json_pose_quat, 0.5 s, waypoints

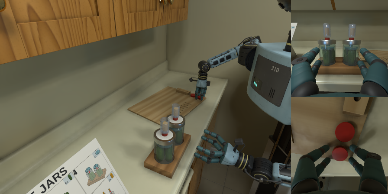R 199 -503 30, 0 0 -100, -50 -86 0, 47, tips 18 -32 131, 19 32 132, -19 32 131, -19 -32 131. L 359 76 115, 86 -48 17, -49 -87 0, 96, tips 19 57 131, 19 -56 131, -19 -56 131, -19 56 131. Base. Camera 576 637 622, 1 -89 -46, -100 0 -3
{"right": {"position": [0.199, -0.503, 0.030], "rotation": [0.001, -0.965, 0.261, 0.001], "gripper": 0.047, "thumb": [0.018, -0.032, 0.131], "index": [0.019, 0.032, 0.132], "middle": [-0.019, 0.032, 0.131], "ring": [-0.019, -0.032, 0.131]}, "left": {"position": [0.359, 0.076, 0.115], "rotation": [0.194, 0.622, -0.164, 0.741], "gripper": 0.096, "thumb": [0.019, 0.057, 0.131], "index": [0.019, -0.056, 0.131], "middle": [-0.019, -0.056, 0.131], "ring": [-0.019, 0.056, 0.131]}, "base": [0.000, 0.000, 0.000]}

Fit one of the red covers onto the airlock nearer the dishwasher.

{"right": {"position": [0.199, -0.503, 0.028], "rotation": [0.001, -0.965, 0.261, 0.000], "gripper": 0.021, "thumb": [0.018, -0.017, 0.131], "index": [0.019, 0.018, 0.132], "middle": [-0.019, 0.020, 0.131], "ring": [-0.019, -0.020, 0.131]}, "left": {"position": [0.358, 0.076, 0.115], "rotation": [0.194, 0.622, -0.163, 0.741], "middle": [-0.019, -0.057, 0.131], "ring": [-0.019, 0.057, 0.131]}}
